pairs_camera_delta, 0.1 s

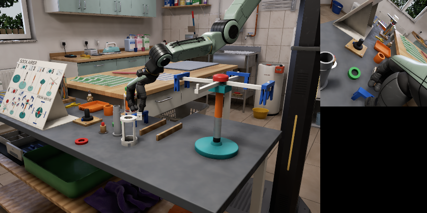R -97 6 1106, 1 96 29, -71 -20 68, 24, tips 19 35 149, 30 78 150, 8 78 150, -13 49 80. Base. Camera 402, 0 -96 -28

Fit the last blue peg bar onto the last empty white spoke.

position x=+1 y=+13 z=+2 grip=+1 thumb thumb_x=+0 thumb_y=+0 thumb_z=+0 index index_x=+0 index_y=-1 index_z=+0 middle middle_x=+0 middle_y=+0 middle_z=+0 ring ring_x=+0 ring_y=+0 ring_z=+0 | base forward=+0 left=+0 turn_left=+0.0
